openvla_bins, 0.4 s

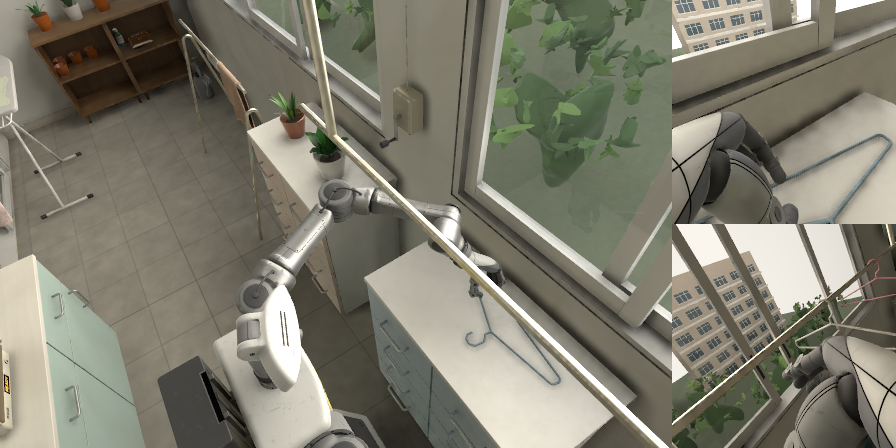R 222 338 447, 57 -28 77, 81 30 -50, 104, tips 9 -10 133, 25 112 135, 7 113 135, -11 113 131. L 436 205 1271, 16 92 36, -98 20 -8, 12, tips 16 -31 122, 18 -71 124, 7 -47 80, -11 -44 72. Camera 2082, -14 -65 -74

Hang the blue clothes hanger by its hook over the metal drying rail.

128 128 128 128 128 128 255 128 128 128 128 128 128 128 128 128 128 128 128 140 152 166 150 151 142 28 128 128 128 128 128 128 128 128 128 128 128 128
